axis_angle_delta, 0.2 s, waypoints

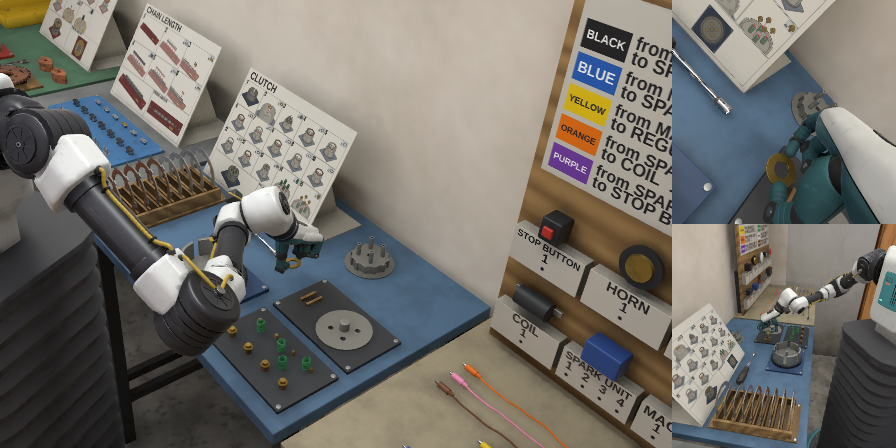R 382 -412 937, 0 -1 -100, 98 -19 0, 18, tips 17 24 107, 17 67 108, 6 45 62, -10 43 56, -22 42 51. Base. Camera -671 -935 1852, 76 32 -57, 43 -90 7

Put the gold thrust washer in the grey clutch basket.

position: 0.3 3.3 0.9; rotation: 0.02 0.03 1.00 14.0; gripper: 0.3; thumb: 0.0 1.1 -0.5; index: 0.2 -1.2 -0.5; middle: 0.0 -0.1 0.1; ring: 0.0 0.1 0.0; little: 0.0 0.0 0.0
base: 0.0 -0.1 0.0
